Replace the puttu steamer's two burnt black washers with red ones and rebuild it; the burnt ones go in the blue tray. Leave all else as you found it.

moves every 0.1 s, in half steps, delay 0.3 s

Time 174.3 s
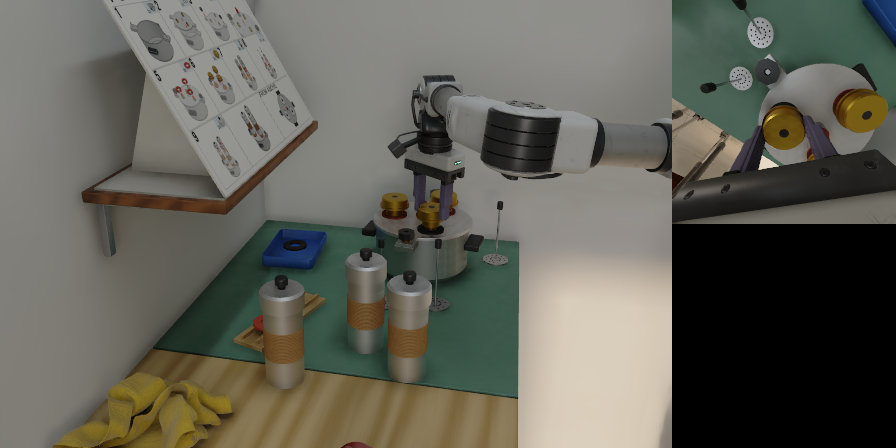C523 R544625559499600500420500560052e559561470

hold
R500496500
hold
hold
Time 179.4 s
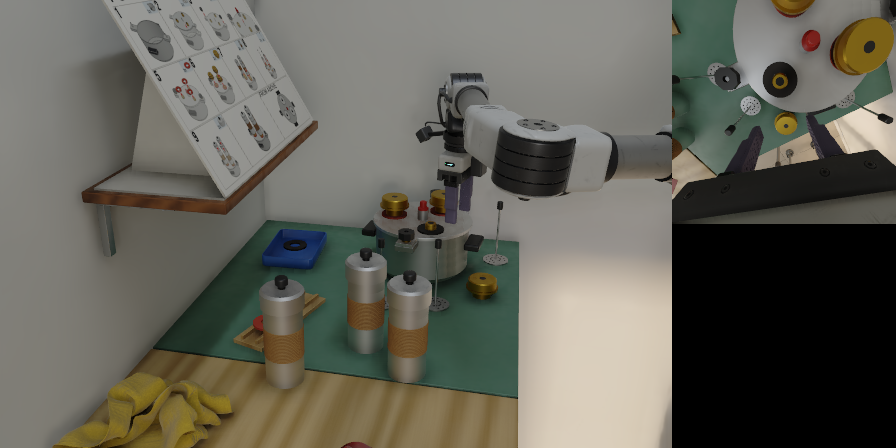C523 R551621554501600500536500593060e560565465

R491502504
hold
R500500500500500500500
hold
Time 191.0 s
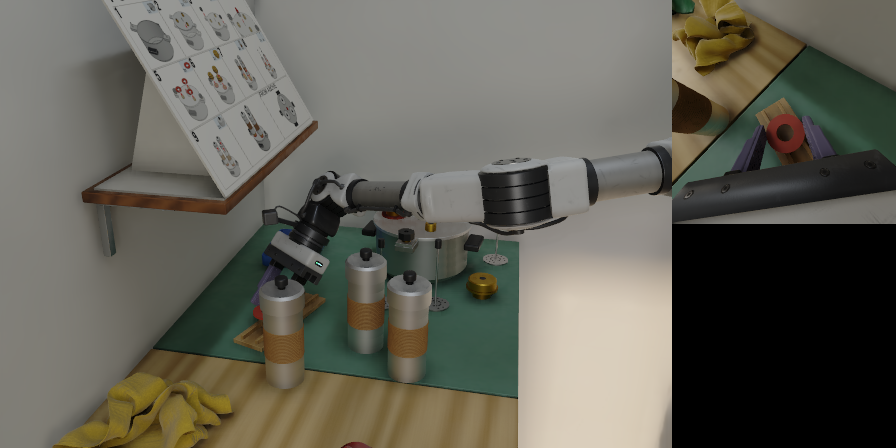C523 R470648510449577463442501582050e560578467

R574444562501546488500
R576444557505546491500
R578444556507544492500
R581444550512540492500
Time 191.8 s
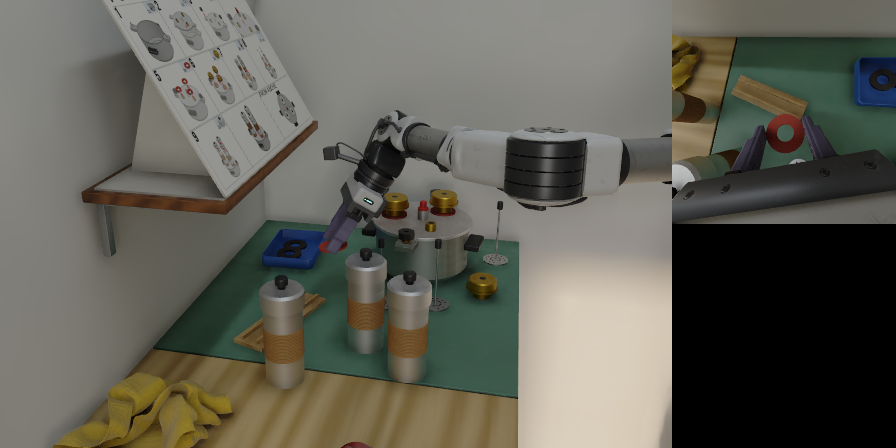C523 R499626533448585498496501600050e565565451

R602494538512540506500
R606506536507542510500
R605510534502542513500
R606510532499544516500
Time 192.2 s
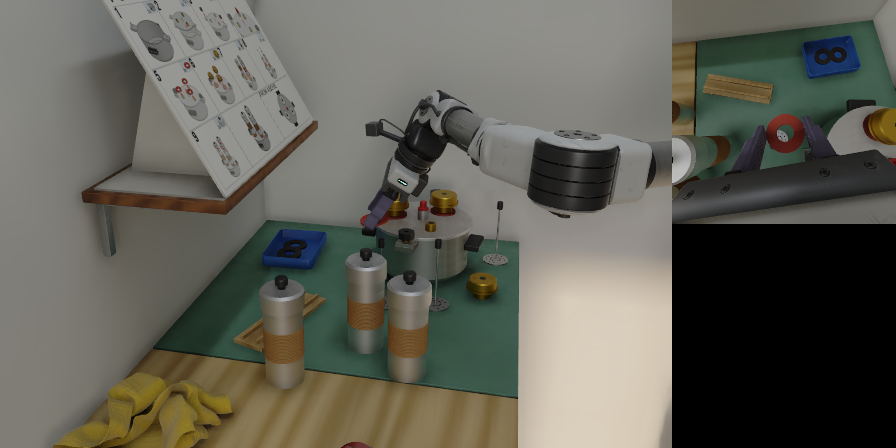C523 R519619541451584522523488597050e570566440

R603508531495544518500e506496488
R589506524494538516500e502490499
R569504518495530513500e500488504
R538502511e500496500
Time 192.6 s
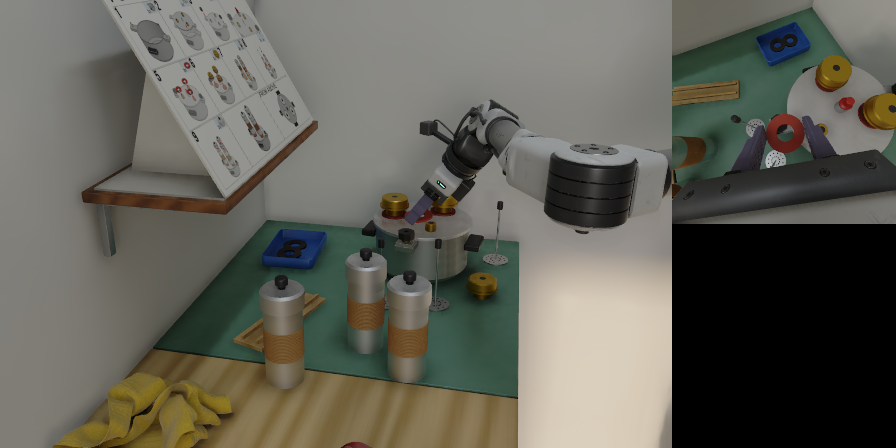C523 R540620548452579537552491585050e572567437

R515502504499506503500
hold
hold
hold
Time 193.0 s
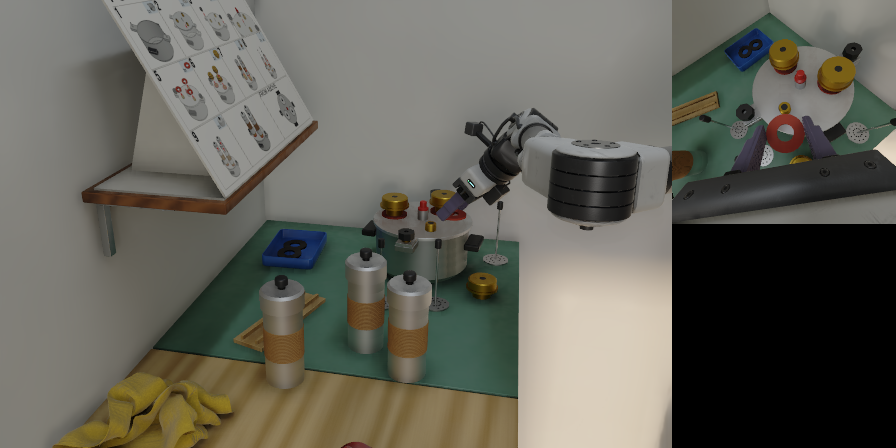C523 R552621552453576544566498575050e572566437

R485506514
R469512528
R461518539
R462518536
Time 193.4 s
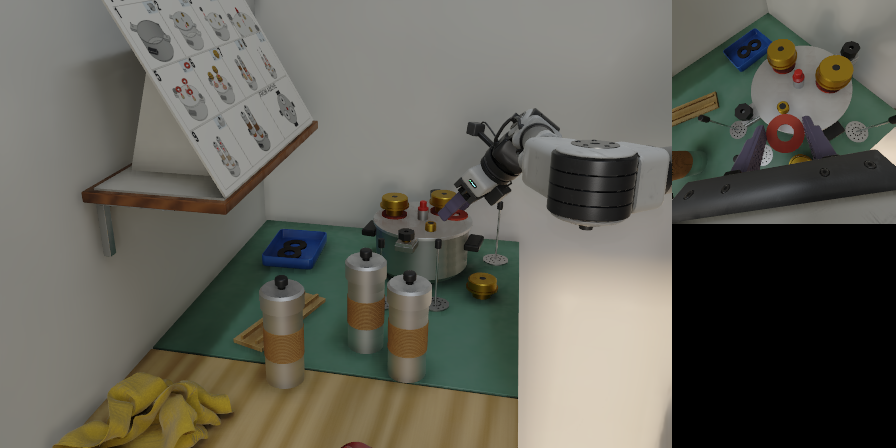C523 R551621552452576543566499575050e571566438

R470520530
R480524518
R491526509
R497524504
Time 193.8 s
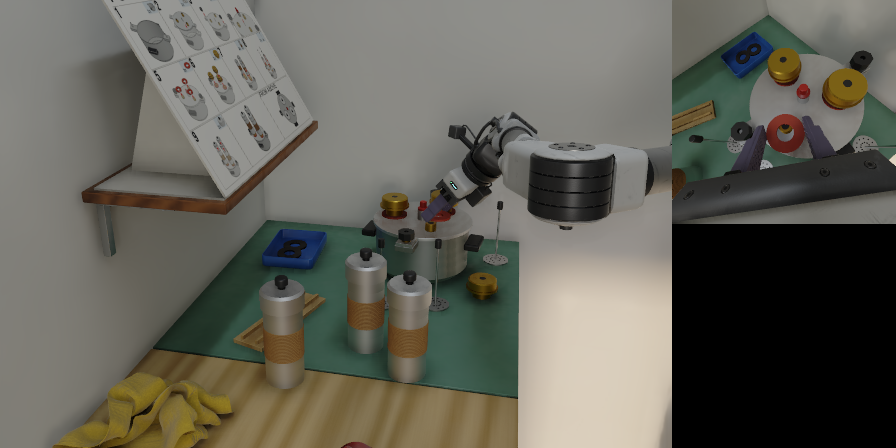C523 R544625559453577543566499575050e567569445

R500522500
R500522500
R498514501
hold
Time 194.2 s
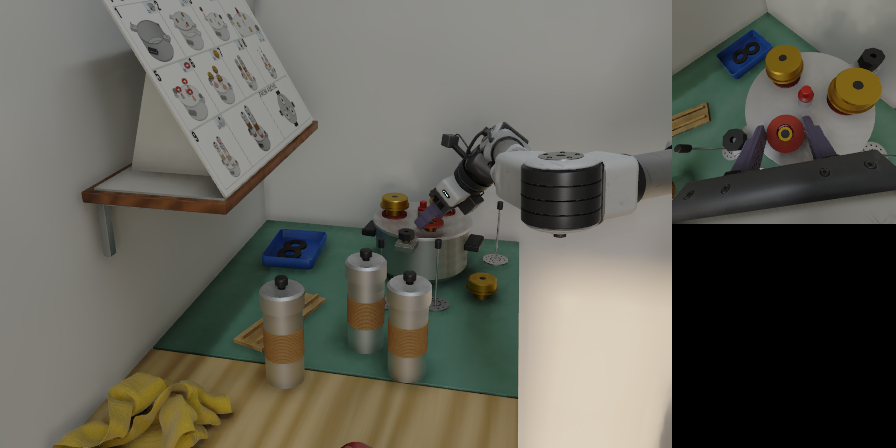C523 R543630560453577543566499575050e567573446

hold
R500502500500500500510
hold
hold
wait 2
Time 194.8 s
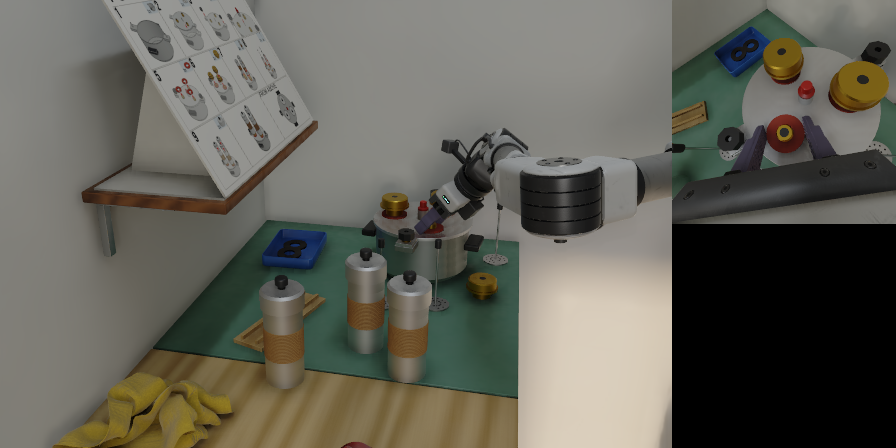C523 R543632560452576543566499575050e567574446

hold
R506492493
R519472480499500498500
R537462467490506494500e513446476
R552474460473514486500
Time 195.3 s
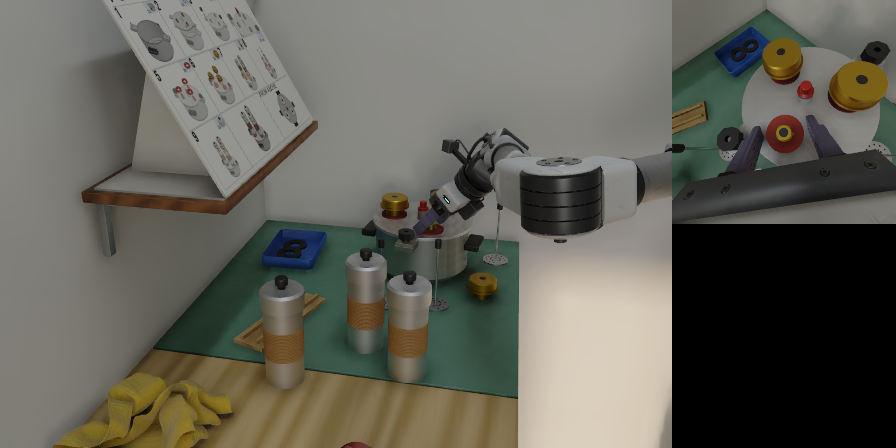C523 R543632561452576543566499575060e567574446

R555492458461522479500
R558502459457526474500
R557508457457528470500
R558514459457530470500
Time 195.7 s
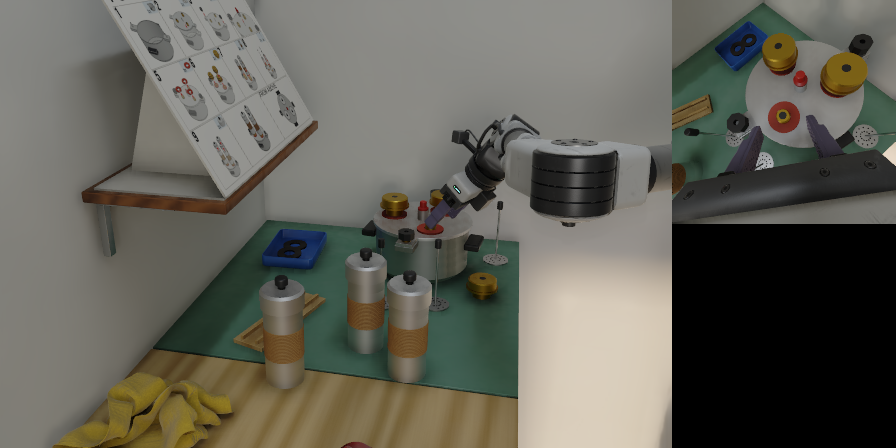C523 R551626554460584537571503571060e569561444

R551532463460530468506
R544560468465528468500
R533574476472522473500
R518570487483514484500
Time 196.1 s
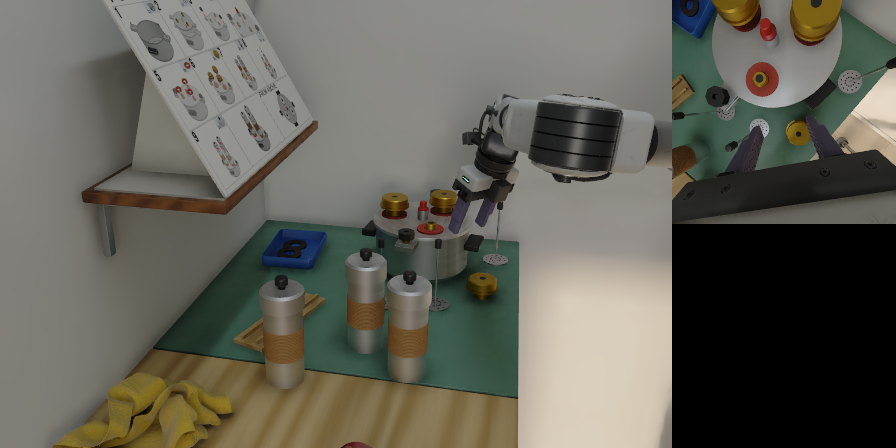C523 R562628545483597516584506554060e567553449

R505550496492506493500
R500524500
hold
hold
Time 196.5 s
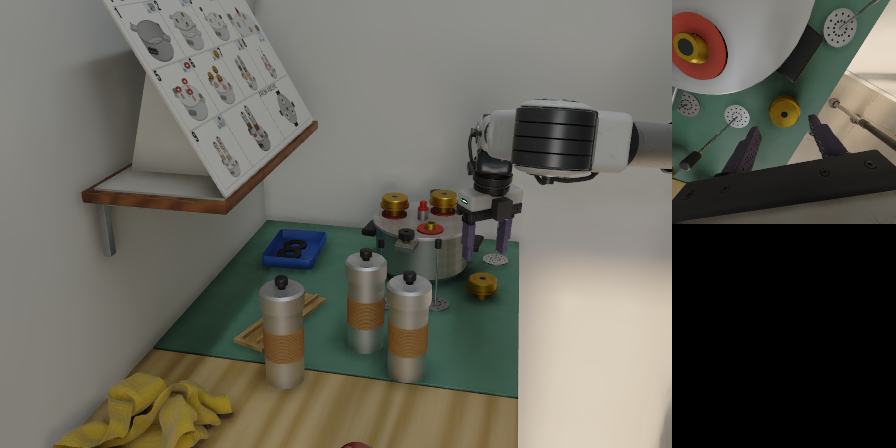C523 R568642541500600501591500541066e564559454

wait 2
R500518500
R500536500
R498544501
R499540503
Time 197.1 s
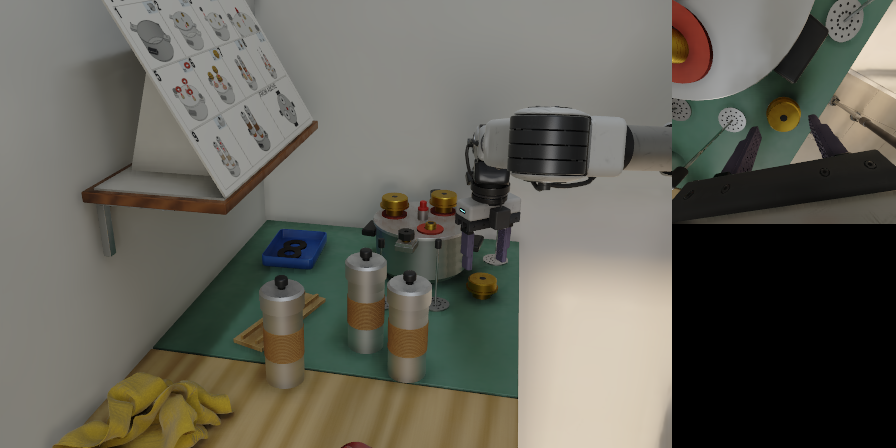C523 R568644541500600500591500541066e564560455

R501532502
R500524500
hold
R500504500
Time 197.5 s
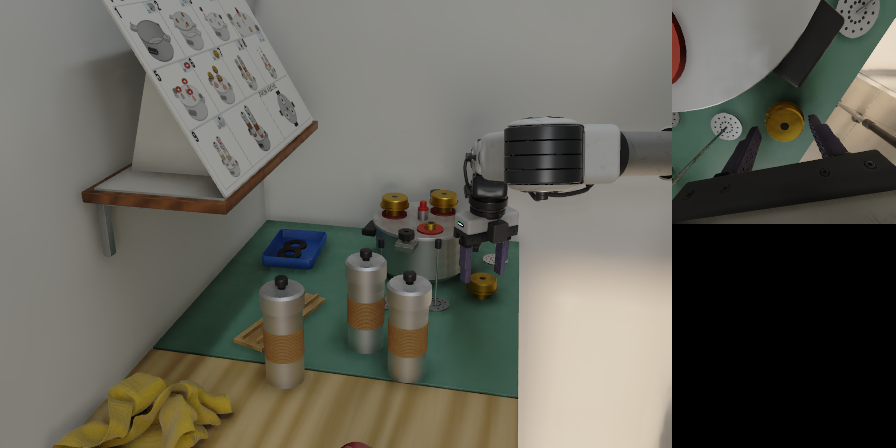C523 R568653541500600500591500541066e563565456

hold
R500500500500500500460
R500500500500500500460
R500500500500500500460
hold
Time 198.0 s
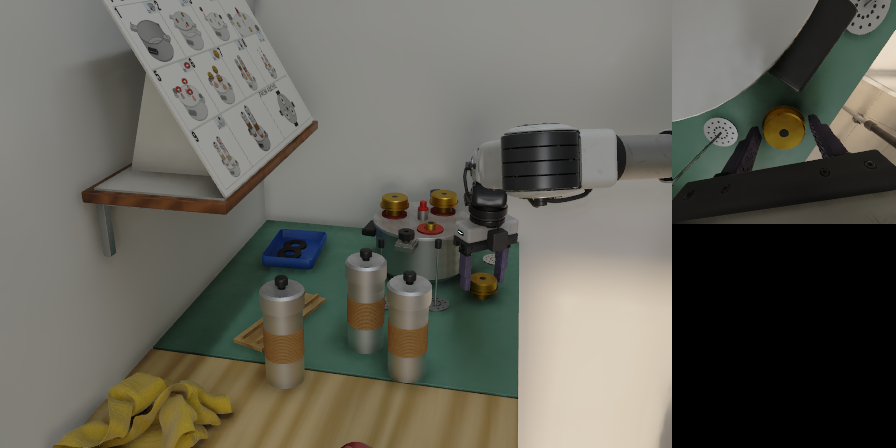C523 R568654541500600500591500541066e563566456

R500500500500500500460
R500500500500500500490
R500494500500500500490
R500486500500500500490
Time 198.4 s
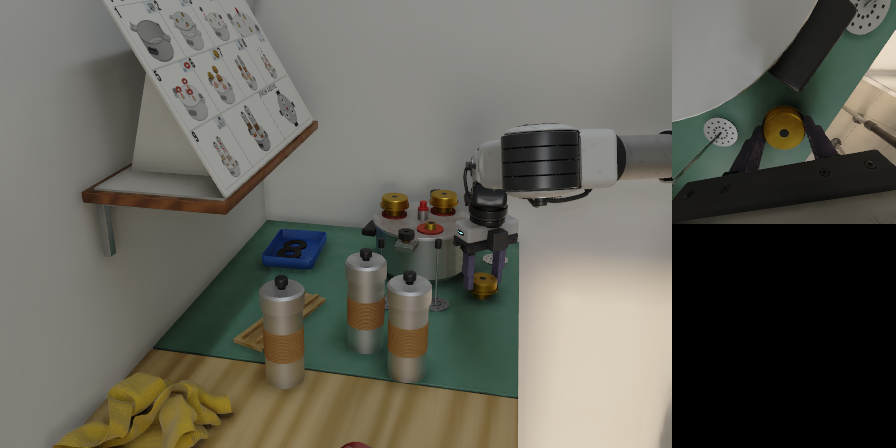C523 R568654541500600500591500541053e563566457

R500476500
R500474500
R500478500
hold
hold
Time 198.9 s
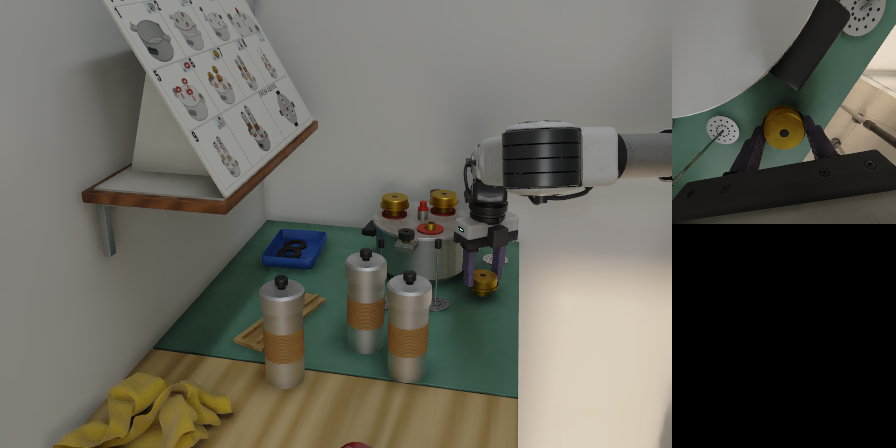C523 R567651541500600500591500541052e563563456

hold
R500466500500490500500
R500428500500480500500
R500388500500470500500
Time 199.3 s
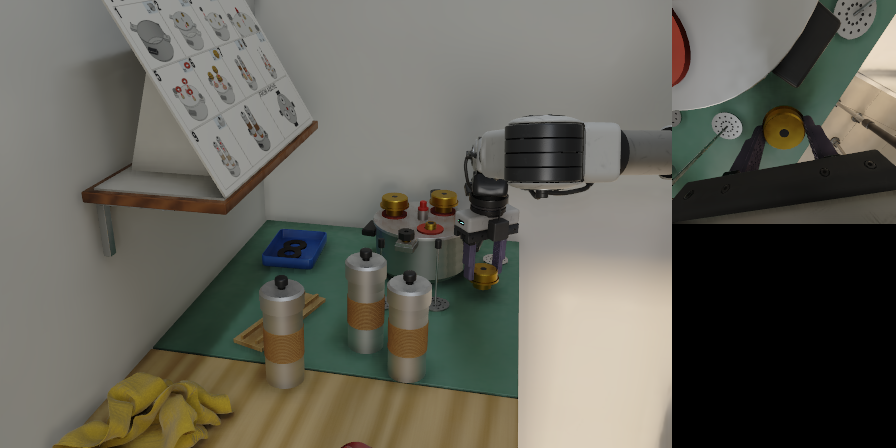C523 R567649541500600500591500541052e563563456

R499374503500462500500
R490376511500438500500
R480394523499414498500
R471426536501398497500e503454530
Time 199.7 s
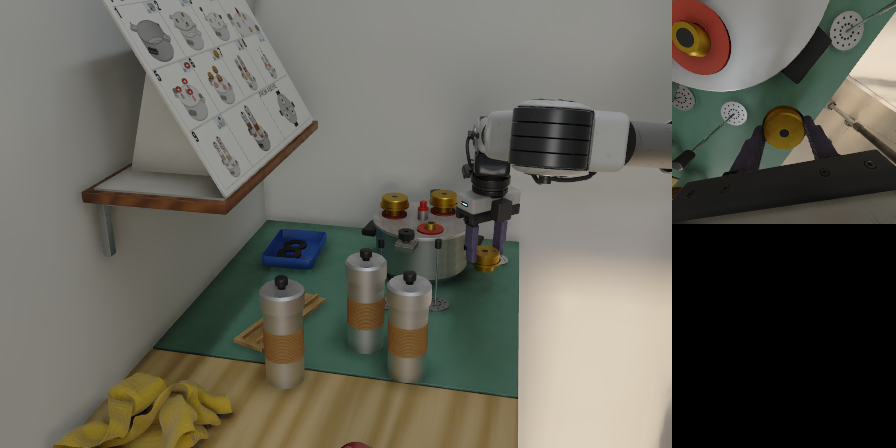C523 R567630542500600500581500558052e566552453

R465456543500392500500e489492536
R462480545500388500500e484506541
R460490546500386500500e487496548
R458494547500386500500e493482550
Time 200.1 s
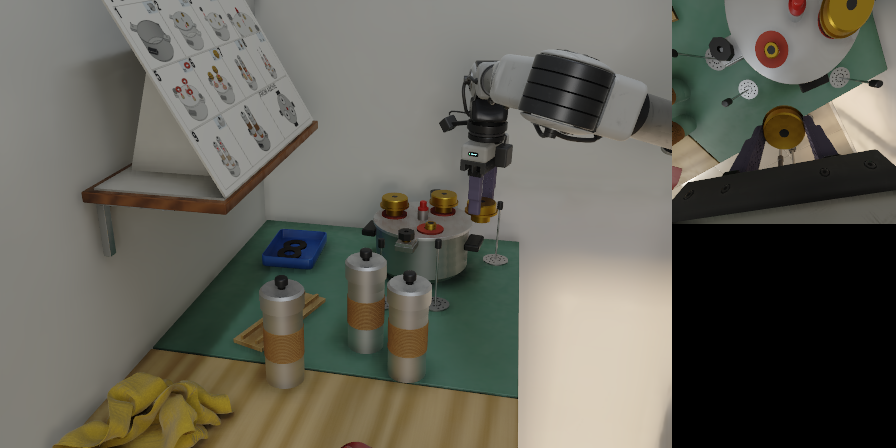C523 R563614547500600500537499593052e567543458

R458496547500388500500e487506546
R458500547502388499500e485516547
R460506546502390499500e489508547
R465514539500404500500e495498545
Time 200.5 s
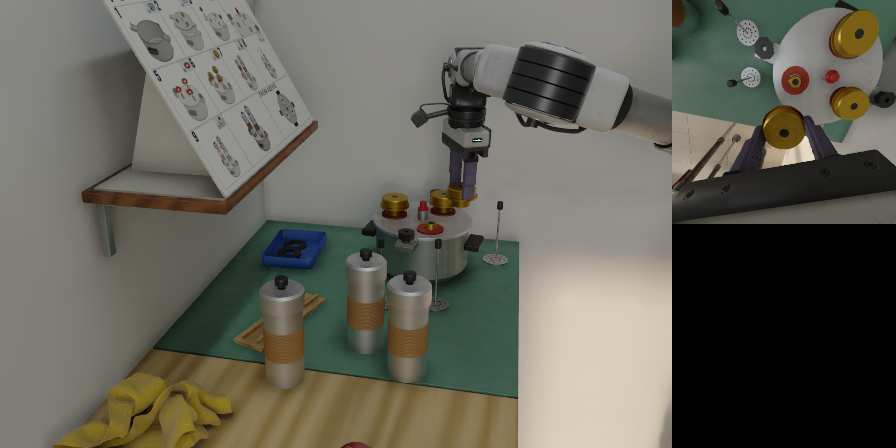C523 R555612556500600500460500592052e564543468

R474522530500424500500
R486518518500456500500
hold
R500500500501498502500
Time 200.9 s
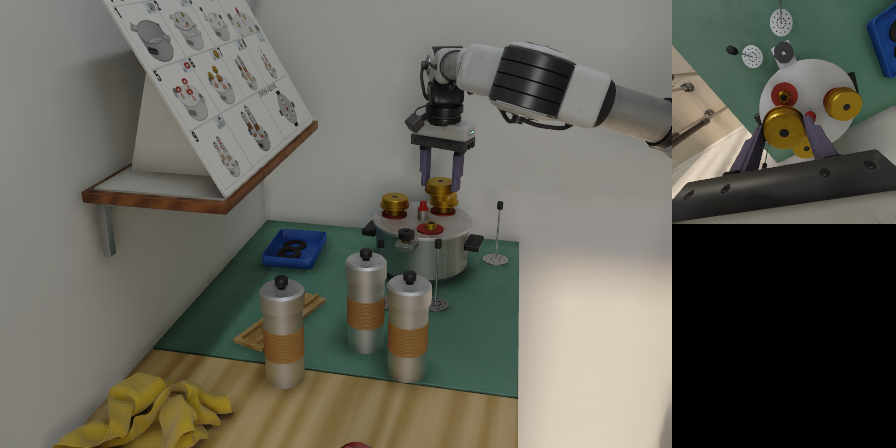C523 R547614564500600500410500543052e562544477

hold
hold
R497508484500492500500
R492518469500482500500
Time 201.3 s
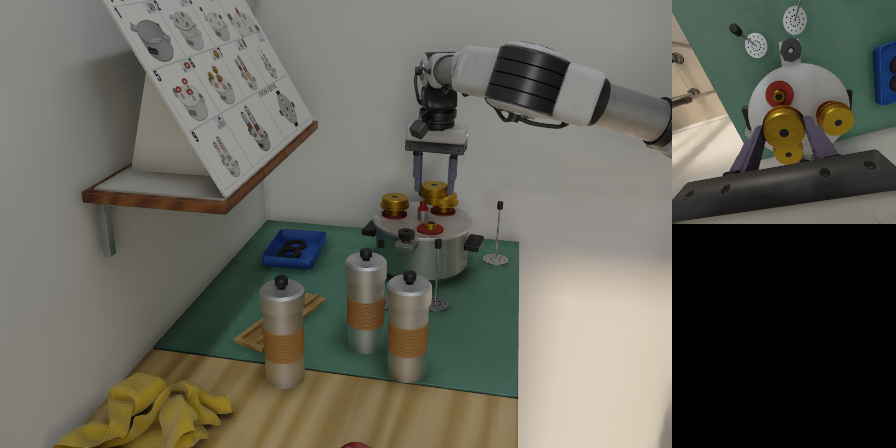C523 R546616566499600500405499531052e562544478

R490526460500478500500
R492528469499480498500
R496526482
R499520494500496500500
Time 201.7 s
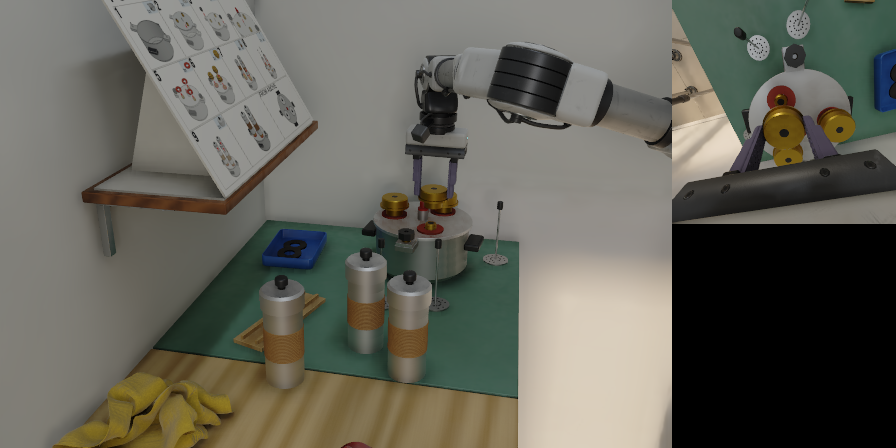C523 R545619562499600500403499523052e562545474

R499516498
R499514498
hold
hold
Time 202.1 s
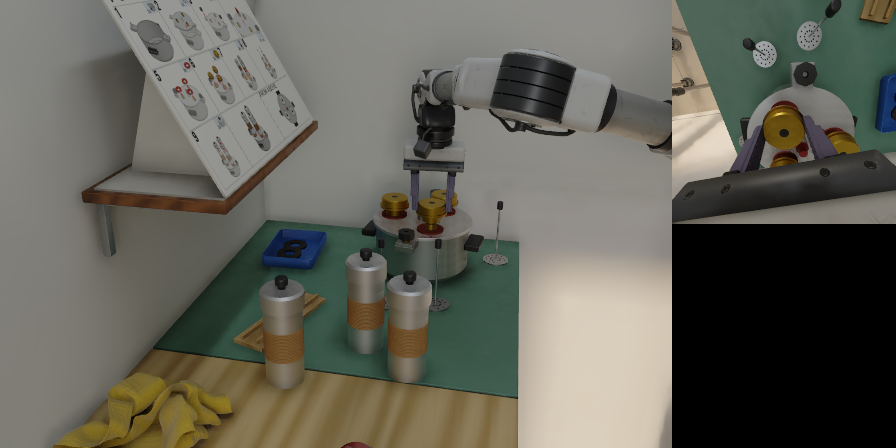C523 R544624558500600500401500516052e562546472

hold
R500500500500522500500
R500500500500550500500
R500500500500584500500
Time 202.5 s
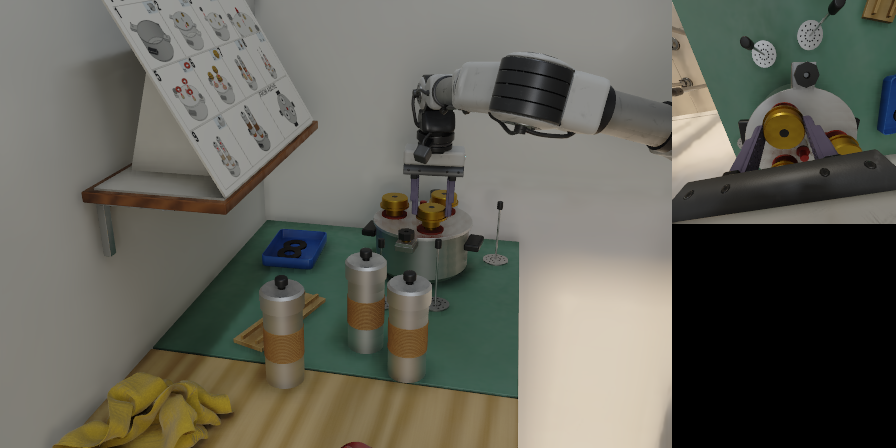C523 R544625558500600500401500516052e562547472

R499500498501606502500
R499500498501620502500
R501500497501622502500
R501500497501622502500
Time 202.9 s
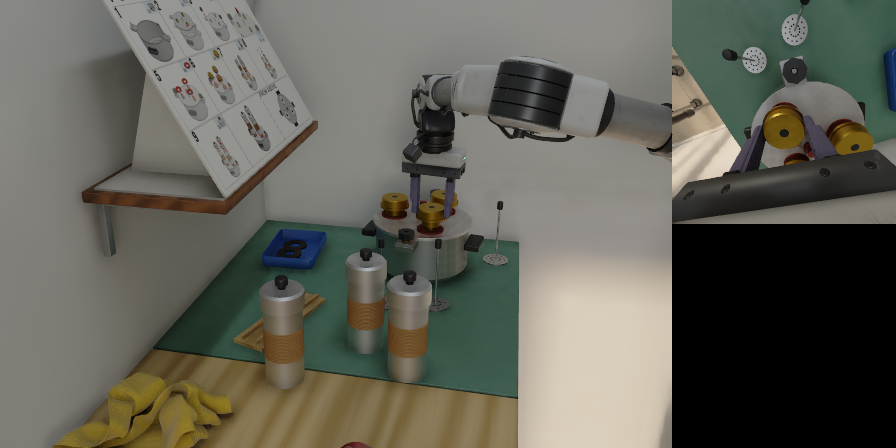C523 R544625558500600500416500555052e561550472

R501500497501622502500
R501500497501624502500
R501500497501624502500
R501500497501622502500
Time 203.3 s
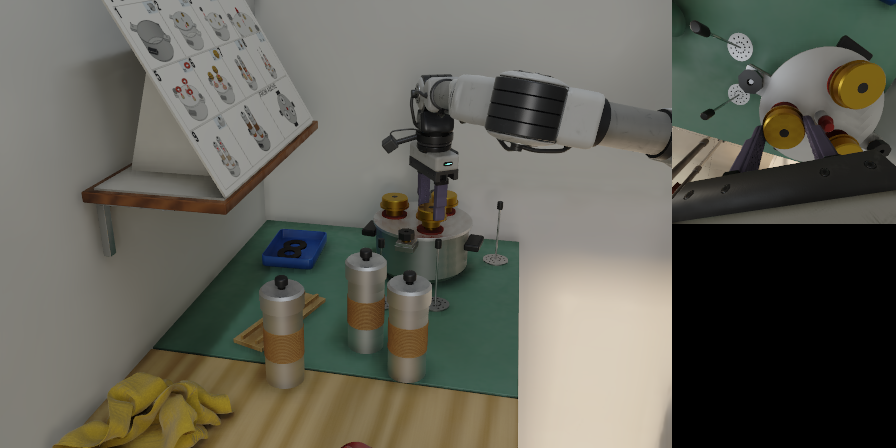C523 R544625559501600500486500599052e560554471

R501500497501622502500
R500500496501622502500
R500500496501624502500
R500500496498624501500
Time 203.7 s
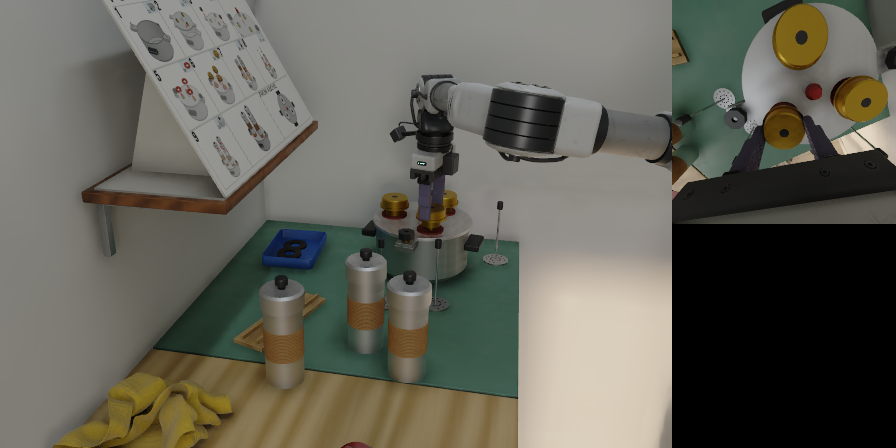C523 R544625559500600500566500575052e560557471

R500500496498622501500
R500500496499622503500
R499500494499622503500
R497500495500622504500
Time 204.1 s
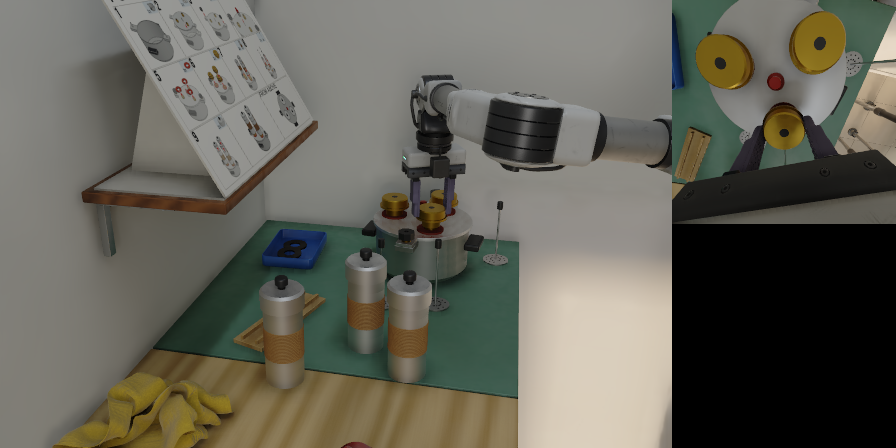C523 R544625559501600501600499499052e560560470

R497500495500622504500
R497500495500622504500
R498500496502624504500
R496500497502624504500
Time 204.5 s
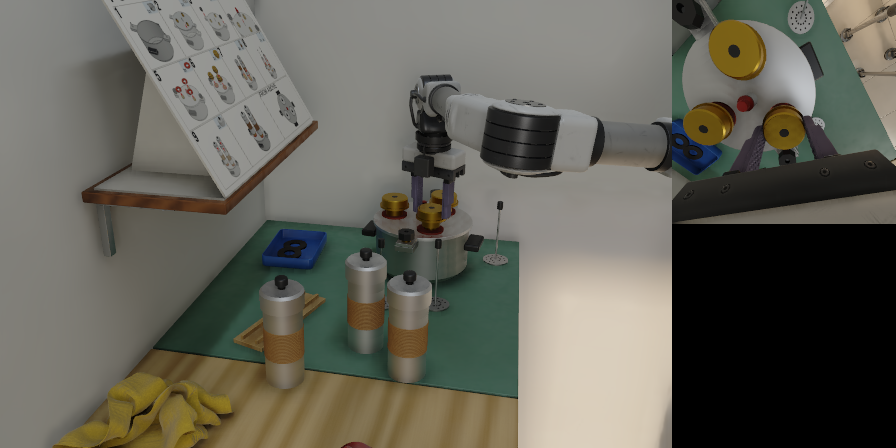C523 R544625559502600500565499424052e559562471

R496500497502622504500
R496500497502622504500
R496500497501622502500
R496500497501622502500
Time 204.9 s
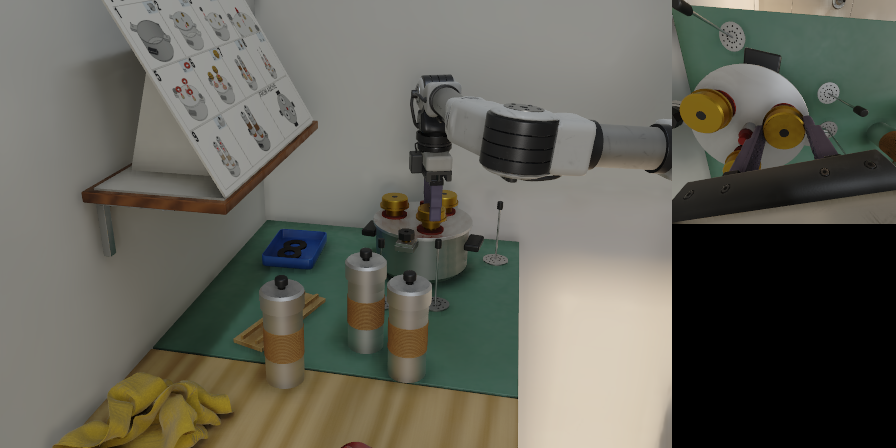C523 R544625559501600499484499401052e559563471

R496500497501614502500
R496500497501576502500
hold
hold
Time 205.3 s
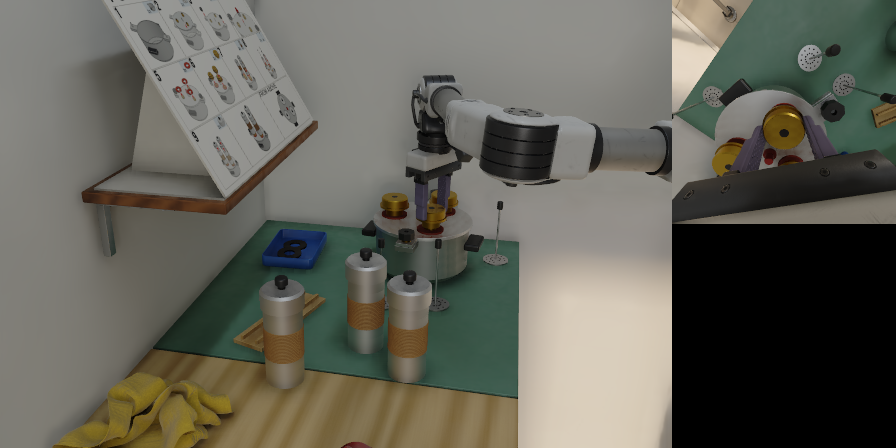C523 R544625559500600499415500447052e559565470

R497500499500500500500
hold
hold
R499500498500498500510
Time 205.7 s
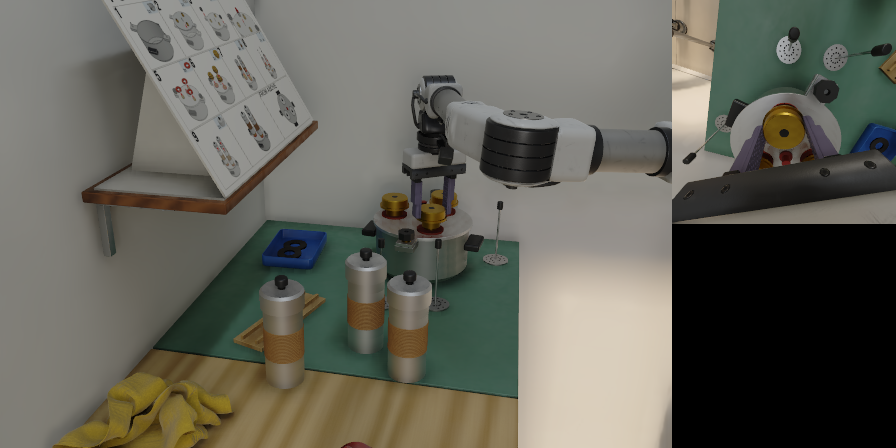C523 R544625558500600500405500468052e559565470

R499500498500490500509
R499500498500450500500e500502500
R499500498500404500500
R499500498500376500500
R500498500502370499500
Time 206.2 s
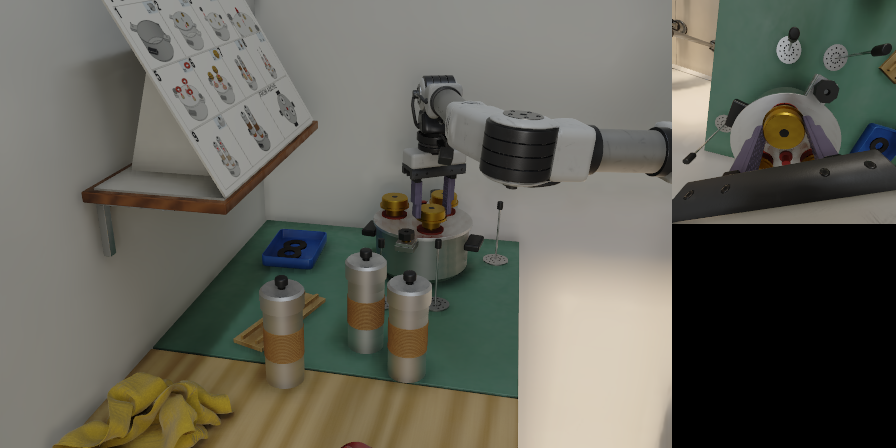C523 R544625559500600500407500464052e559565470

R501500502501372497500
R501500502501374497500
R500500500499374498500e500496500
R500500500500372500500
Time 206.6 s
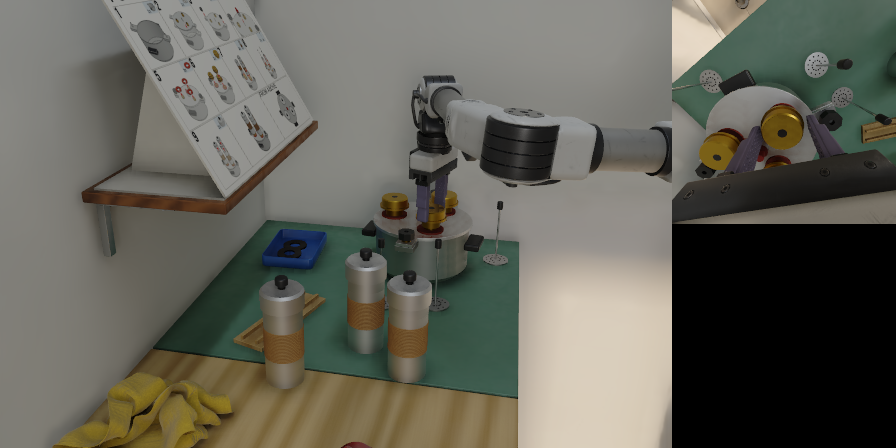C523 R544625558500600500475500403061e559564470

R500500500500372500500
R500500500502372499500
R500500500502372499500
R500500500501372497500
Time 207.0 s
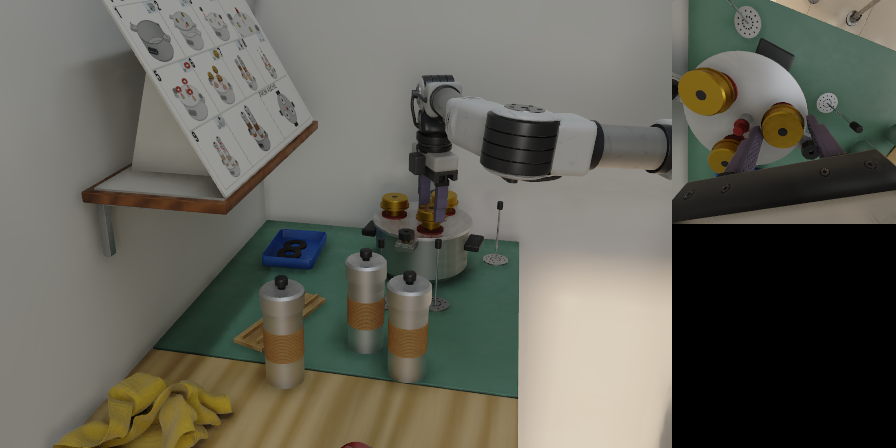C523 R544625558500600499559499420061e559562470

R501500502501374497500
R500500500499374498500
R500500500500372500500e501492502
R500500500500372500500
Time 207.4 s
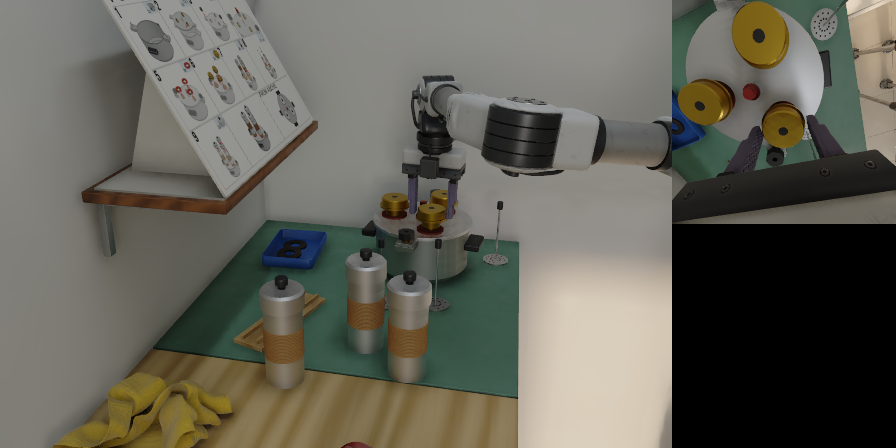C523 R544625558501600500599499485061e560560470

R500500500502372499500
R500500500501374497500
R500500500501374497500
R500500500499372498500
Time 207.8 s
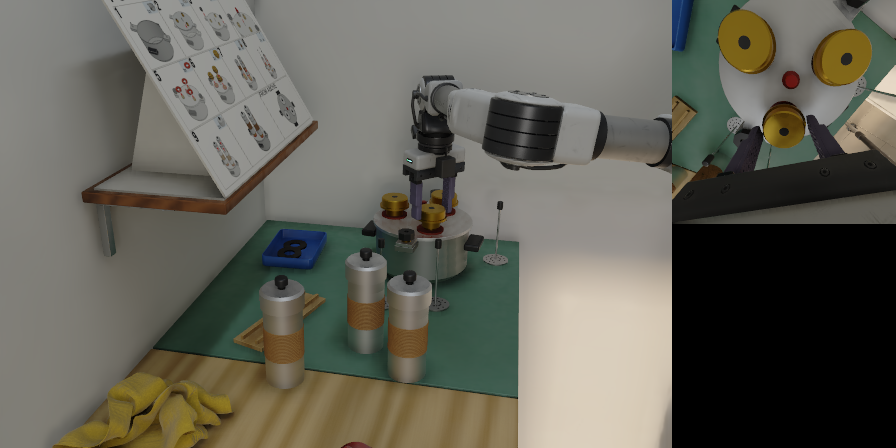C523 R544625558500600500566500575061e560557470

R500500500500372500500
R500500500500372500500
R500500500500374500500
R500500500499374498500e503484505
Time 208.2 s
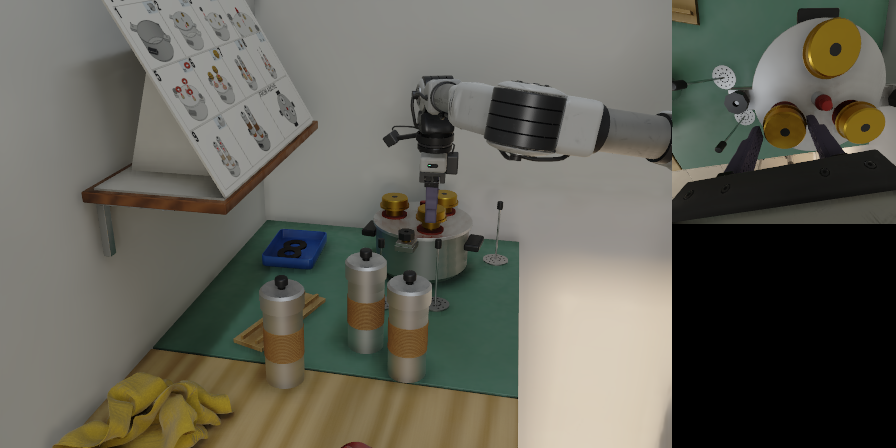C523 R544625558500600500494500600061e561553471

R500500500501372497500
R500500500502380499460
R500498500500422500460
R500498500499468498460
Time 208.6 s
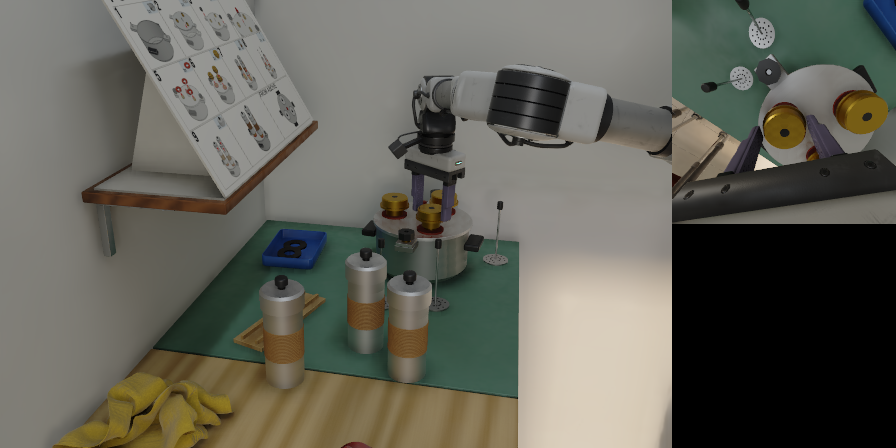C523 R544625558500600500419500558061e561550472

R500500500
R500502500500500500460
R500502500500500500490
R500502500500508500490
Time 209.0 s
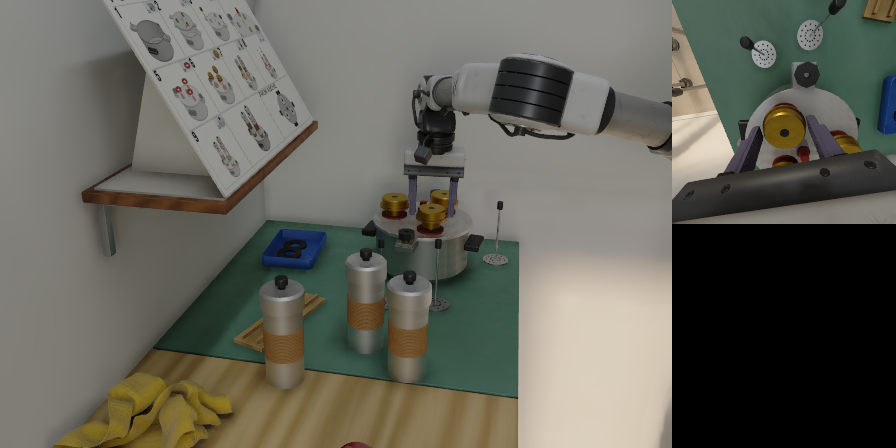C523 R544625558500600500401500516053e562547472

R500502500501550502490
R500502500501596502500
R500502500501622502500
R500502500501628502500
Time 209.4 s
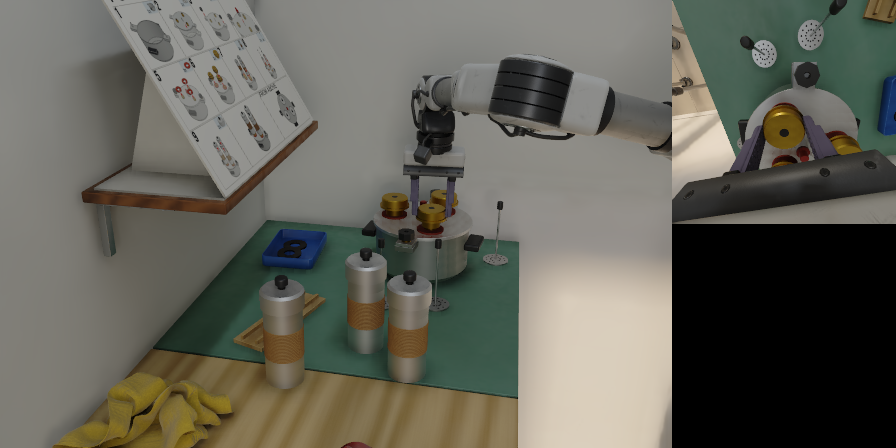C523 R544625558500600500402500520052e562548472

R502502499501630502500
R502502499501630502500
R502502499502628504500
R502502499501628502500
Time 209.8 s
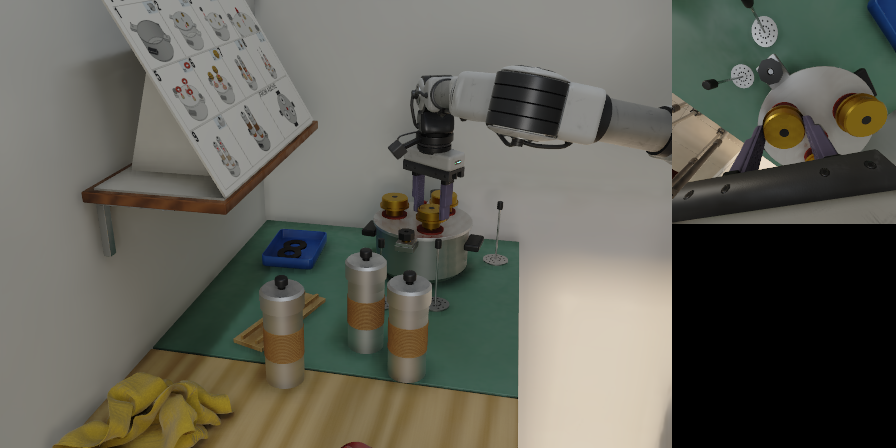C523 R544625559501600500449500586052e561552471

R502502499501628502500
R501502497500630500500
R501502497500630500500
R501502497500628500500e497524495
